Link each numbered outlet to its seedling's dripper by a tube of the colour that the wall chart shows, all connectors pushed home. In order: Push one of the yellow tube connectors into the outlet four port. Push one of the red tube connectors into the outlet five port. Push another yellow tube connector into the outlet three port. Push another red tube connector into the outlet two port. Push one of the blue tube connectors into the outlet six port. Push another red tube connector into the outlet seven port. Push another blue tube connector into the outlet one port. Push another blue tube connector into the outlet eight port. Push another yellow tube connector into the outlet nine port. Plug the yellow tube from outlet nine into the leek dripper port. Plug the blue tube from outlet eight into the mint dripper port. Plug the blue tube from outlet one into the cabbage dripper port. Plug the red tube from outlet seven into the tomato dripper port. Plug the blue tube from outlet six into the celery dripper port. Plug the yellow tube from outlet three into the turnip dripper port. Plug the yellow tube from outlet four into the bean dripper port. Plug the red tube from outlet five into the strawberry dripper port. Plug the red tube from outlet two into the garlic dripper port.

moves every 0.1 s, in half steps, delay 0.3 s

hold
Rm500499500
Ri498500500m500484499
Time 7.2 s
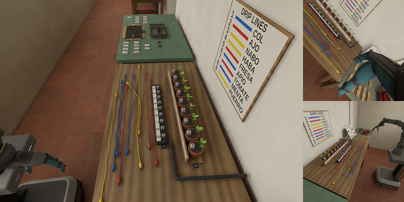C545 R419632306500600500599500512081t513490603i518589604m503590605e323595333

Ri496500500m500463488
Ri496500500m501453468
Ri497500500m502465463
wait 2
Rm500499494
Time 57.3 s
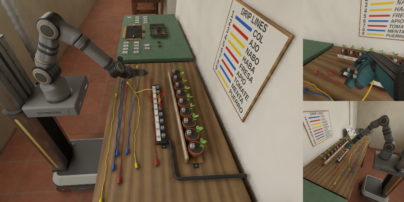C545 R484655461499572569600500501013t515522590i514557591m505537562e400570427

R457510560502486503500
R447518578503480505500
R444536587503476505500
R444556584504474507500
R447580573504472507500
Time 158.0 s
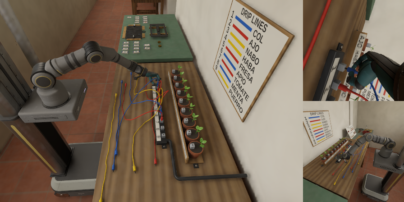C545 R514688477552557437579497562003t514527590i515547592m506538553e428610445

hold
R501508497502500499500t503516492i503485489
R501512497503500498500t504517491i504484488
R500514496505500497500
R500516496503498498500
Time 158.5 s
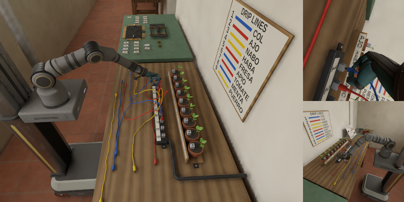C545 R514688478552558437579497562003t514527590i516547592m506538553e428610445

R500518496504492500500
R499520498503484501500
R499520498503480501500
R499520498500476500500
R501516497500476500500
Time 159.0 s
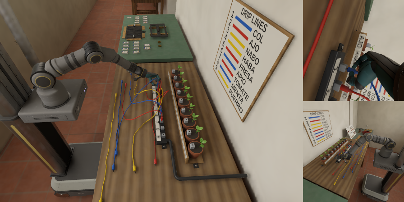C545 R514689477555558440576493564003t513527590i515547592m506538553e428609444

R501514497500476500500
hold
R501514497499490503500
hold
hold
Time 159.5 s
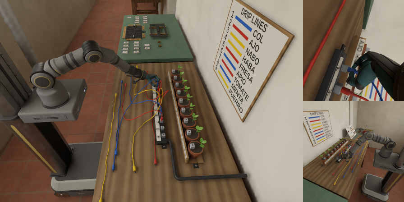C545 R514690478564558450565493575003t514527590i515547592m506538553e429607441

hold
hold
hold
R502514496501504506500
R503514498504508510500
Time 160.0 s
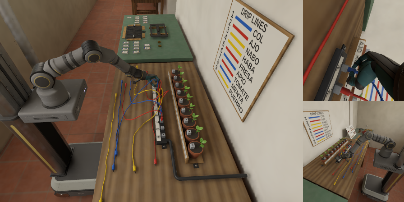C545 R514690478565558451564493576003t514527590i515547592m506538553e429606441

R503514498504510507500
R502514496506512501500
R501514497502512496500
R501514497501512494500
R501514497497512495500
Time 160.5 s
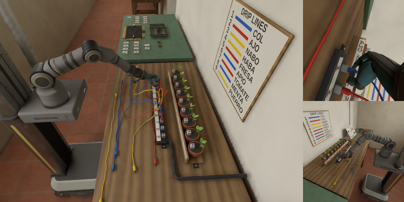C545 R514690478561561449568493573003t513527590i515547591m506538553e428607442

R501514497493512497500
R502514499492512503500
R502514499493512504500
R502514499496512509500
R502514499501512509500
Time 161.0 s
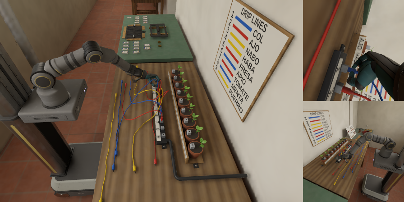C545 R514690477558558443574492567003t513527590i516547591m506538553e428609444

R501514497503508505500
R501514497504504500500
Rt506518492
hold
hold
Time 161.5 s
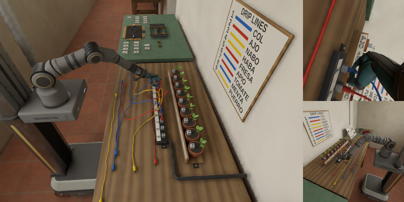C545 R514690477552560439578495562003t513527590i516547591m506538553e428611446

hold
R501508497t504509497i502491495
R501502497498500504500t500500499i500499500
R501500497t500499500i500501500
R498498501t500498500i499502500
R489484512t500498500i499502500
R475464525t500497500i499503500
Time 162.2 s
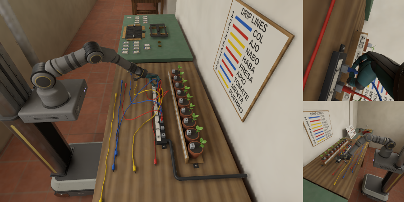C545 R514690477552560439578495562004t512526590i516547592m506538553e428610446

R460432527t500494501i499508500m500499503
R454404517500502500500t501497500m500498506
R454390484500504500500t501500500m500498506e466406469
R457390447498508501500t502502500m500500505e460402452
R459404412499512503500t501501500m500501504
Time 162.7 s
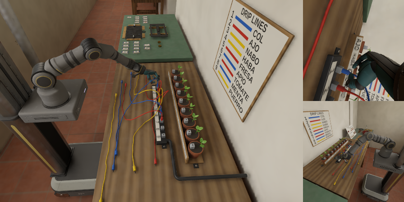C545 R508681481552560439578495562013t513520591i514555592m506537556e425602446

R458422392500514504500
R459444379500516504500
R459464370500518504500
R459478363500520504500
R462488361500520504500
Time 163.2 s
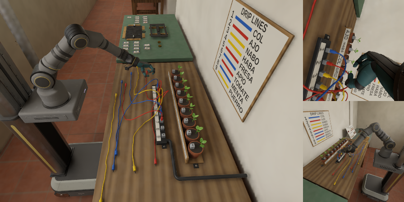C545 R499662465547561436582496556012t514522590i514557592m506537562e415583435

R470494358500520504500
R479500357500520504500
R489504358500520504500
R495506357500520504500
R495508357500520504500
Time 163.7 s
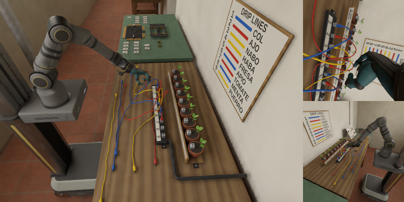C545 R492659437536562430589498545012t514522590i514557592m506537562e406573426

R492508356499520506500e493496462
R484510359500520504500e494496461
R480512359500520504500e493498462
R472514362500520504500e493498467
R469514364500518504500e493500467
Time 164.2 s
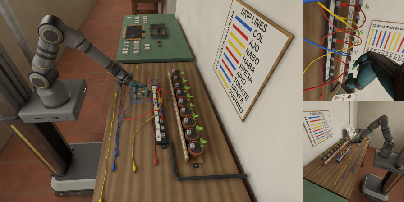C545 R490661407524563426595501532012t514522590i514557592m506537562e403571418

R463514365500518504500e493500467
R458516366500518504500e494502464
R455520368500516504500
R453522369500516504500
R448526372500514504500
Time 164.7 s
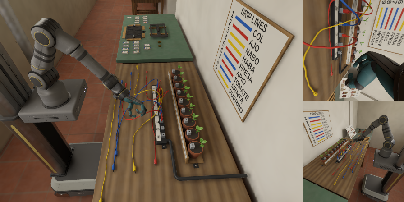C545 R483664378512564424598504519012t514522590i514557592m506537562e402571411

R441530379499514503500
R425534391499512503500
R411538403501510502500
R410542410
R422548414e479522433
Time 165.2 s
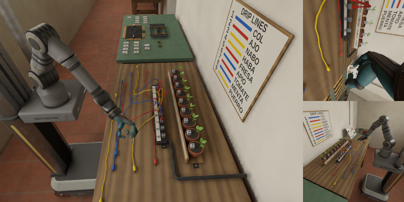C545 R471670352502564423599507509012t514522590i514557592m506537562e401573402

R449552430e490530435
R473548449
R490532473
R497516488
hold
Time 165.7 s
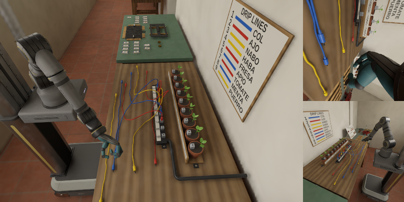C545 R457680335500565424600507506012t514522590i514557592m506537562e398578389

hold
hold
R500516507
R499534513
R497556518
R497570518
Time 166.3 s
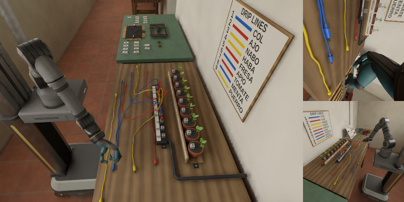C545 R456682334500565424600507506012t514522590i514557592m506537562e398579387

R497574514
R498570508
R500556504
R501542502e512534478
R501524502
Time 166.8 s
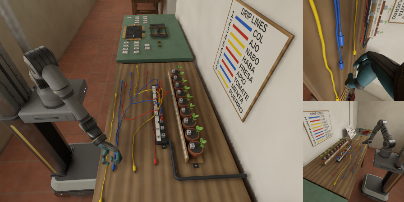C545 R455694337500565424600507506012t514522590i514557592m506537562e405588382

hold
hold
hold
Rt501505500i501495500
hold
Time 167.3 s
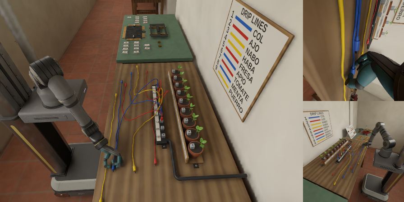C545 R456701337500564423600507506012t514522590i514557591m506537562e406592380

hold
R498504501t500502500i501495500
Ri501495500
Rt500501500
Rt500502500i501495500
R497504499i501495500
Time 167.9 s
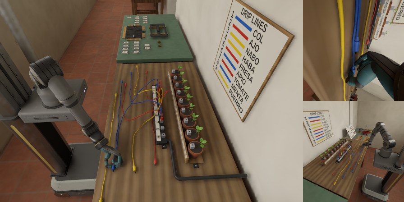C545 R456701337500564423600507506006t515527591i515553592m506537562e406592380

Rt500499500i500499500
Rt500502498i500498498
Rt501504497i501496497m500500497
Rt501505497i501494497
Rt500505498
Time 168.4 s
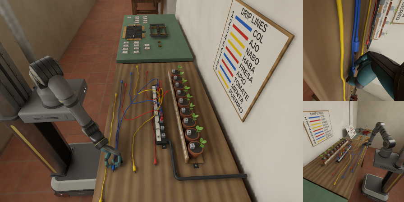C545 R456701337500564424600507506004t515527591i515551592m506537562e406592380

Rm500500497
hold
Rm500500497
hold
Rm500500498
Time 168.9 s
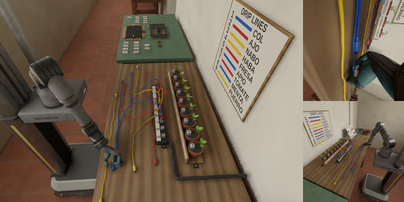C545 R456701337500564424600507506003t515528590i515550591m506537557e406592380

R498500501t501506498i501493498m500500498
R498482501t501509496i502490496m500500498
R500458500t501510495i502489495m500501498
R507426503511502498500t501509496i502490495
R515406509521504496500t501506497i501494497
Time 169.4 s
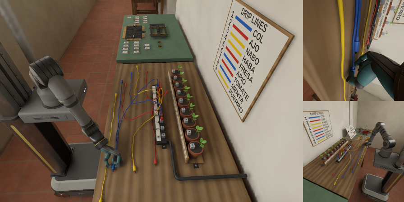C545 R456700337500565424600507506003t515528590i515550591m506537554e406592380

R526400519533508493500t501505498i501495498
R536406527541510491500
R545420533546510490500t500507497i501493497
R549430537547510489500t500508497i501492496
R552442541549510491500t500507497i501493496
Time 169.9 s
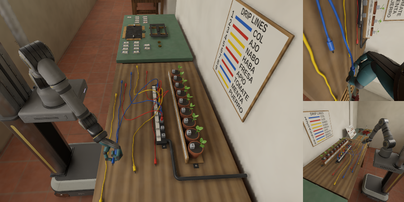C545 R459683340500576435600503503003t515528590i515549592m506538553e398578388

R554452544547510489500t501508497i502492496
R555462546547510489500t501507497i501493496
R558470547547510489500t501505498i501494497
R558476547547510489500t501506497i501493496
R558482547547510489500t501508496i502492496
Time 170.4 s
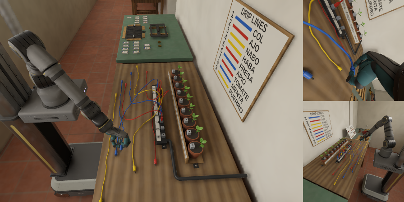C545 R470672350502593464600496495003t515528590i516549592m506538553e392574390

R556488548547510489500t501509495i502491495
R556490548547510489500t501510495i502490494
R556494548547510489500t501511495i501489494
R557496549547510489500
R557500549547510489500e521534473
